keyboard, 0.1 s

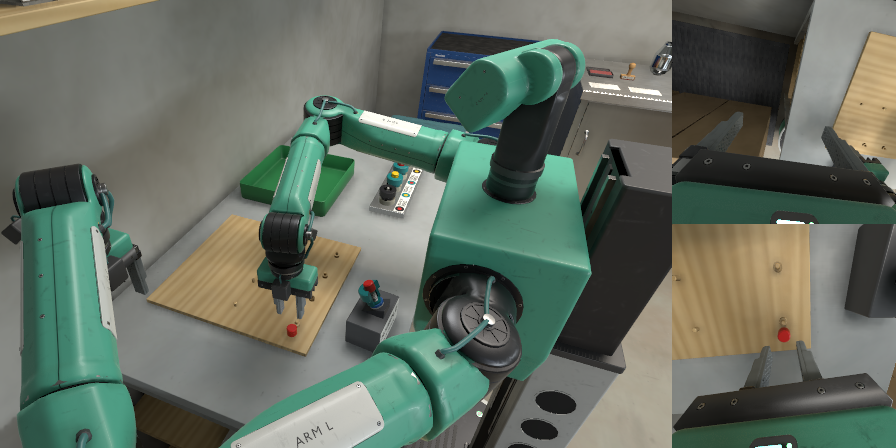R -83 676 598, 1 100 2, 96 0 -28, 34. L -325 489 420, -1 100 0, 35 0 94, 110. Camera 767, 1 60 80, 100 -2 0

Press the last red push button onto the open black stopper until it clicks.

R> f4
